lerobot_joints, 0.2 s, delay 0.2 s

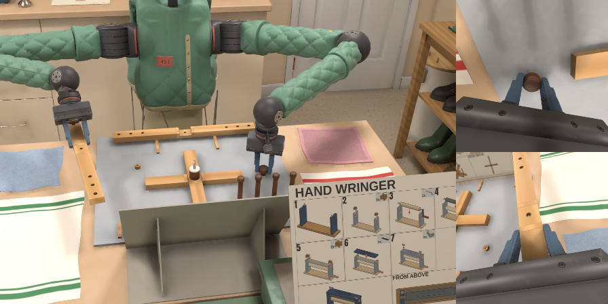R joints 104 74 -94 128 -119 58 51, 734 -338 124, 76 18 -63, 22 -98 -1, 40. L joints 108 45 -106 99 -78 84 31, 805 223 30, 0 0 -100, -37 -93 0, 30. Torso joints 500. Base. Camera 2182 -135 1060, -81 14 -56, 15 99 3
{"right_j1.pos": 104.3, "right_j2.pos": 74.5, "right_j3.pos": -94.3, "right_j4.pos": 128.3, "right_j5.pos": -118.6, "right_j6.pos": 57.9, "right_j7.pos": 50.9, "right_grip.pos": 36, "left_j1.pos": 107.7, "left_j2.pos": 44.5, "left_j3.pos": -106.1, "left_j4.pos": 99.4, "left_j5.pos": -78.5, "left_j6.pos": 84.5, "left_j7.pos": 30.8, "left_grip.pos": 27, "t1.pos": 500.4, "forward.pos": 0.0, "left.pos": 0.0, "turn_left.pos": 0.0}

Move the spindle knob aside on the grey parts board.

{"right_j1.pos": 104.3, "right_j2.pos": 74.6, "right_j3.pos": -94.3, "right_j4.pos": 128.4, "right_j5.pos": -118.8, "right_j6.pos": 57.7, "right_j7.pos": 51.0, "right_grip.pos": 27, "left_j1.pos": 108.5, "left_j2.pos": 44.5, "left_j3.pos": -105.5, "left_j4.pos": 99.2, "left_j5.pos": -77.7, "left_j6.pos": 85.6, "left_j7.pos": 30.7, "left_grip.pos": 18, "t1.pos": 500.6, "forward.pos": 0.0, "left.pos": 0.0, "turn_left.pos": 0.0}
